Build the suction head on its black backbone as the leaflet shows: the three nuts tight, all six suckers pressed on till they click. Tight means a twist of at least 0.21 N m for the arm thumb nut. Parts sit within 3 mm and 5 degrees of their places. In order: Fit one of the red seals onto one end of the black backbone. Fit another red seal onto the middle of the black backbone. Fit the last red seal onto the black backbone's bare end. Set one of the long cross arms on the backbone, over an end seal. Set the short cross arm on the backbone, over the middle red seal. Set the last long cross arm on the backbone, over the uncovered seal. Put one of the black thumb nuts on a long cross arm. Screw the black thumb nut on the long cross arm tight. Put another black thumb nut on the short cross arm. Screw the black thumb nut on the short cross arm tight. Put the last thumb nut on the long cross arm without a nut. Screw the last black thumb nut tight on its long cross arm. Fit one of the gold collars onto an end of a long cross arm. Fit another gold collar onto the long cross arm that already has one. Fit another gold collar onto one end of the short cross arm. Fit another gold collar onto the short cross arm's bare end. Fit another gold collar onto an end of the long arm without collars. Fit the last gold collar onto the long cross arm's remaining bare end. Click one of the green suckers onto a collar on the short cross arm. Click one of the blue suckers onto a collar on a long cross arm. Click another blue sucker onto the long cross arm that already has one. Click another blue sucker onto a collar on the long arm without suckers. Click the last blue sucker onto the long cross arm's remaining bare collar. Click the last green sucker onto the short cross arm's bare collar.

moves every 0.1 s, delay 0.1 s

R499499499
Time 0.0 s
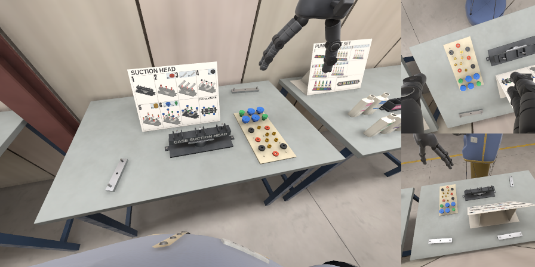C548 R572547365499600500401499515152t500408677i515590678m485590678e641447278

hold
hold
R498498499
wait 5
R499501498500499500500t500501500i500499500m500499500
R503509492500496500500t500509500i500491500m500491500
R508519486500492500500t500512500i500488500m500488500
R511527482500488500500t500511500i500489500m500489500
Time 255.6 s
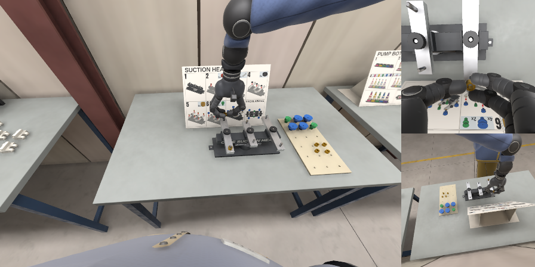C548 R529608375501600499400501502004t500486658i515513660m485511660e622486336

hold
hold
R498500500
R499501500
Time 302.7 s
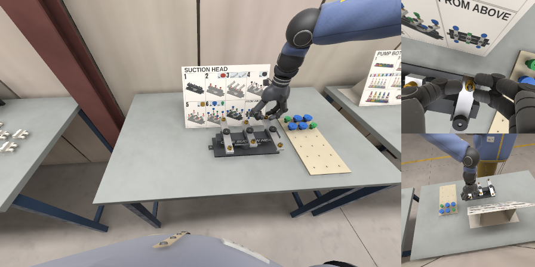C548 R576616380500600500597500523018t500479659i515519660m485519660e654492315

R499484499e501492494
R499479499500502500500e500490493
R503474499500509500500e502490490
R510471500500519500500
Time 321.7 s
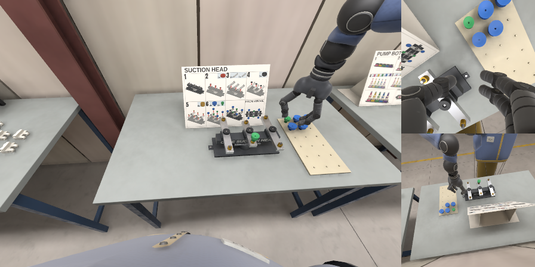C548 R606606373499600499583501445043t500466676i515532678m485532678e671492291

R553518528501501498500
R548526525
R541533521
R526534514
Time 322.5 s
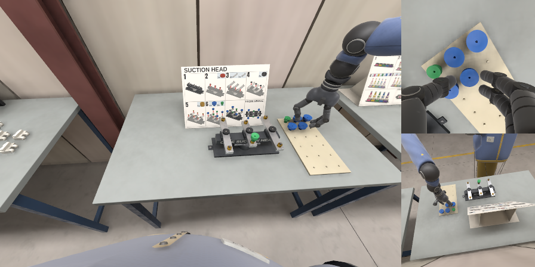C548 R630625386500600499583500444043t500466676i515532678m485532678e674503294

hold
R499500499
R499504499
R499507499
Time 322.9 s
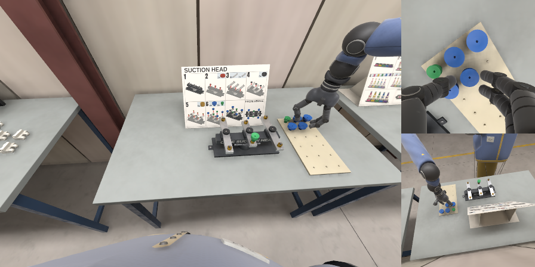C548 R630626386500600500583500444043t500466676i515532678m485532678e675503294

R499509499
R499509499e505516502
R499508499e506518501
R499507499e505516501
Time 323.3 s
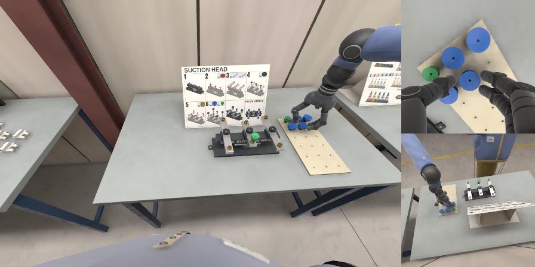C548 R630631385500600500583500444043t500466676i515532678m485532678e676508294

R498504499
hold
R499499499
Ri500499500m500499500
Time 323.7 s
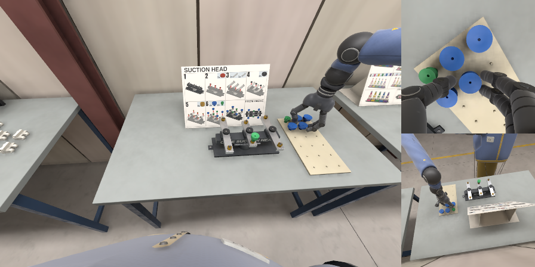C548 R630632385500600500583500444043t500466676i515532678m485532678e676509295

Rt500504500i500495500m500495500
hold
Rt500504500i500495500m500495500
Rt500504500i500495500m500495500
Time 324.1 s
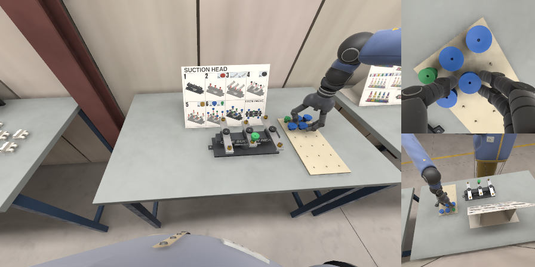C548 R630632385500600500583500444035t500470676i515527678m485527678e676510295

Rt500504500i500495500m500495500
Rt500504500i500495500m500495500
Rt500504499i500497499m500497499
Rt500513496i500490497m500490497
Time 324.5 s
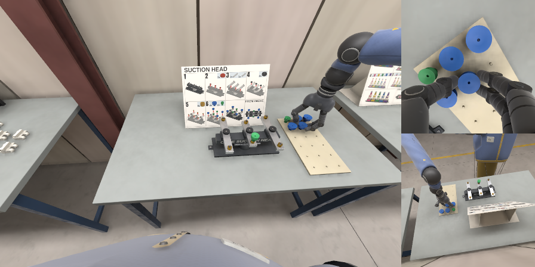C548 R630632385500600500583500444030t500472677i515524678m485525678e676510295

Rt500521492i500484494m500484494
Rt500522491i500482493m500482493
Rt500522491i500480493m500481493
hold
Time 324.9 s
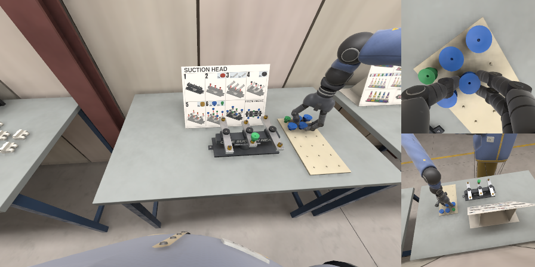C548 R630632385500600500583500444024t500477675i515523677m485522677e676510295

hold
hold
hold
R498494499
R498489499t500518493
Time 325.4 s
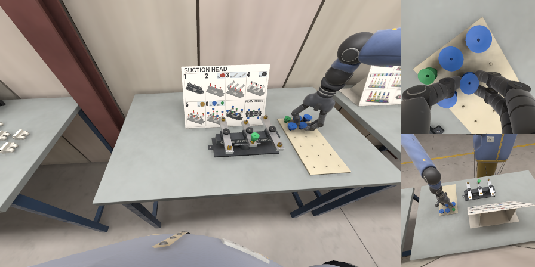C548 R630632385500600500583500444020t500479674i515521677m485520677e676509294

R498481499t500518493i500482493m500483494
R496475498
R486466494
R475458488
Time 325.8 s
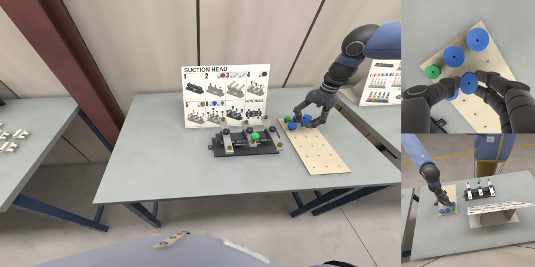C548 R629624385500600500583500444018t500479675i515520677m485519677e676505292

R461460482e494480497
R451465478e491480501
R445473475e490483505
R443479474e489486508
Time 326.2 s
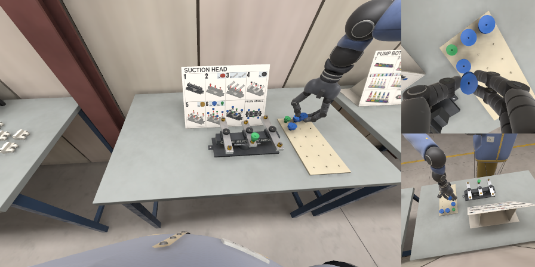C548 R613608377501600501583500444018t500479675i515519677m485518677e673497292

R442482473e487486511
R441483472499500501500e486487513
R440484472e484486515
R440485472e481485517
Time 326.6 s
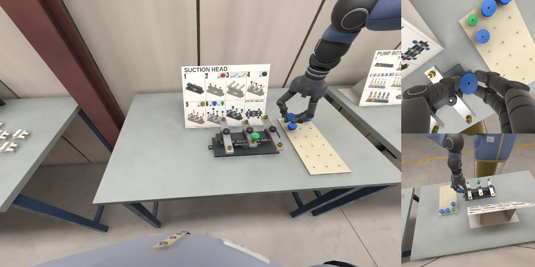C548 R589601366501600501583500444018t500479675i515519677m485518676e666490297

R440485472e478484518
R440484473e475483519
R439485472e473482520
R440486472e471483522
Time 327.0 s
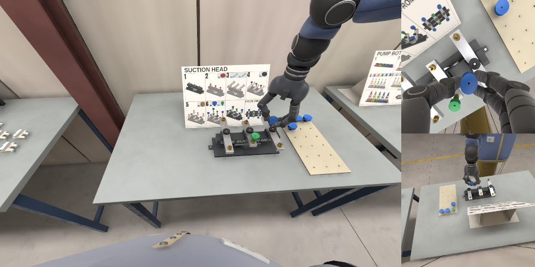C548 R565595354501600501583499444018t500479675i515519677m485518676e654481306

R439489472e468484524
R440493472e465486525
R442503473e463493529
R448513476e465500532
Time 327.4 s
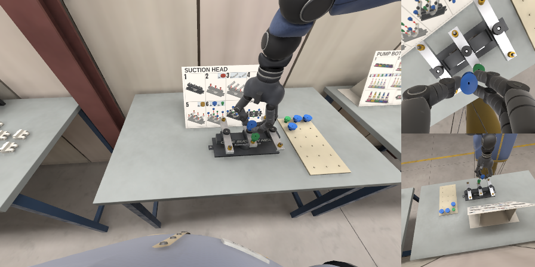C548 R541592343501600501583499444018t500479675i515519677m485518676e637473317

R465522484e476509528
R482524491e489515521
R493517496e500514511
R497506498e504507503
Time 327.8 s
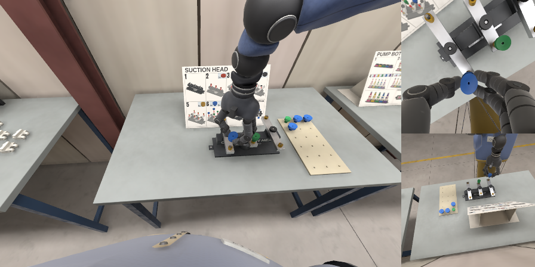C548 R529600337501600500583499444018t500479675i515519677m485518676e629476326

hold
hold
hold
hold
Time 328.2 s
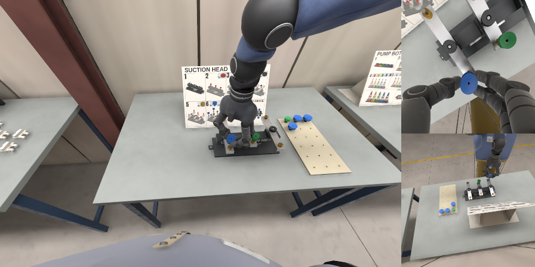C548 R529601337500600500583500444018t500479675i515519677m485518676e629476326

R500501499
R500502498
R500503497
R500503497
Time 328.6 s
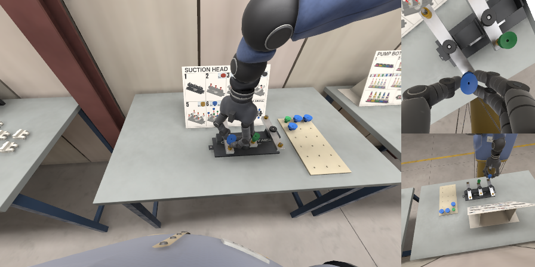C548 R529602337500600499583500444018t500479675i515519677m485518676e629477326

R500503498
R499504499
R498504499
R498505499
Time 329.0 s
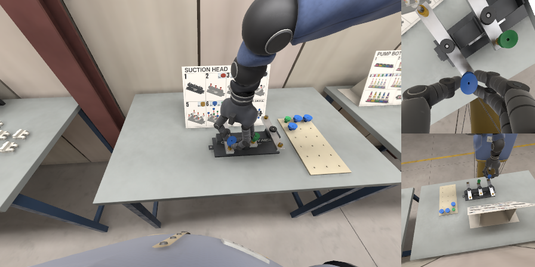C548 R529604336500600499583499444018t500479675i515519677m485518676e629478327

R499505499
R499505499
hold
hold
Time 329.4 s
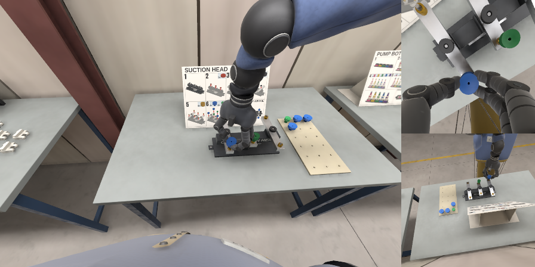C548 R529605336500600500583499444019t500478675i515520677m485519677e629479328

R498498499
R499491499
R499488499
R499487499
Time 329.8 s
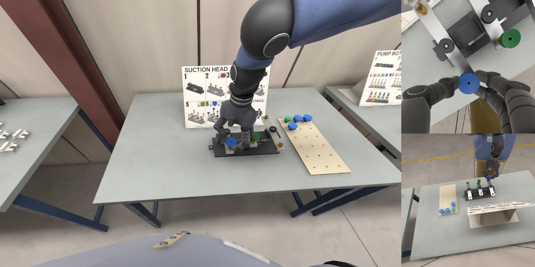C548 R529604336500600499583499444021t500477675i515520677m485520677e629478327

R498491499t500521492
hold
hold
hold
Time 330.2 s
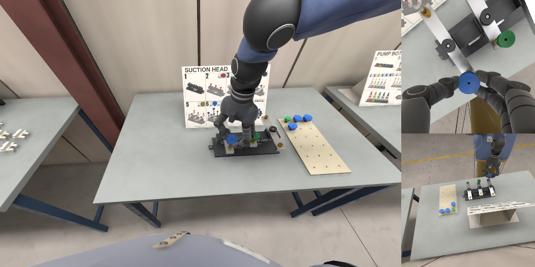C548 R529601336500600500583500444022t500476676i515521677m485521677e630477326

R499501499
R499502499
R499503499
R499503499
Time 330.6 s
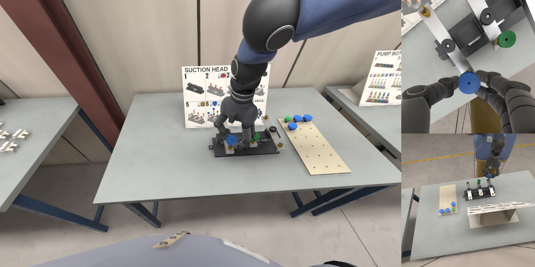C548 R529602336500600499583499444023t500476676i515521677m485521677e630478327

R499503498
R499504499e503502501
R499504499
R499504499
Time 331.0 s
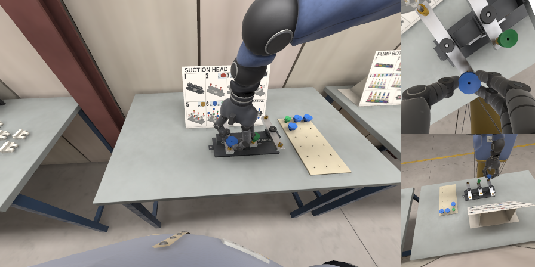C548 R529604336500600499583499444024t500475676i515522677m485521677e629479328

R499505499
R499505499
hold
hold
